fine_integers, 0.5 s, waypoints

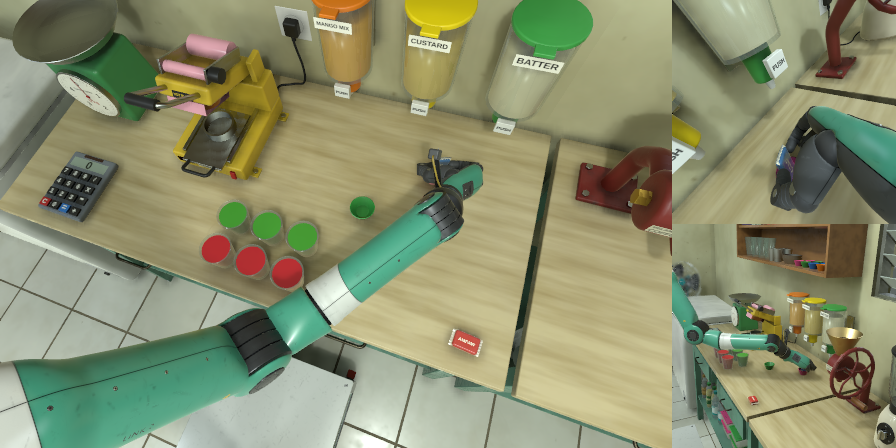R 751 -293 50, 57 52 -64, 48 -84 -25, 18, tips 24 31 133, 26 82 135, 9 55 83. Camera 251 -293 827, 34 21 -92, 34 -94 -9
75109,-29256,4995,-24541,-5080,-10175,1771,2413,3054,13285,2575,8224,13493,856,5506,8251

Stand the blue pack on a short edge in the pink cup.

75100,-29247,5003,-24529,-5024,-10082,1978,2413,2856,13284,2573,8331,13496,856,5504,8168
